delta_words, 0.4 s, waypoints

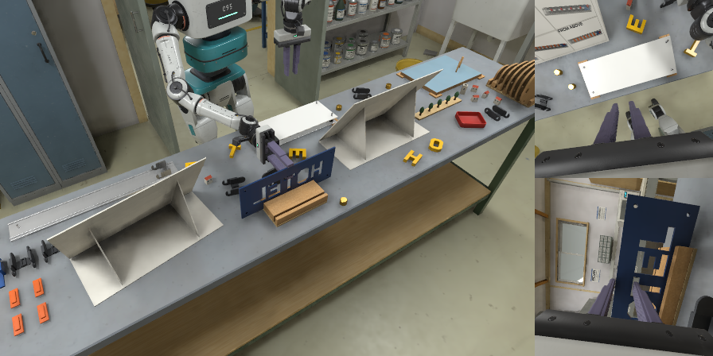R 62 811 833, 52 0 -85, 0 100 0, 41. L 87 732 1303, 0 100 0, -92 0 -40, 24. Base. Camera 940, 0 71 70, 100 1 0

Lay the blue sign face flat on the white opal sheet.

R near 1 tipaway 0 close 16 L right 0 tipaway 0 B500500500
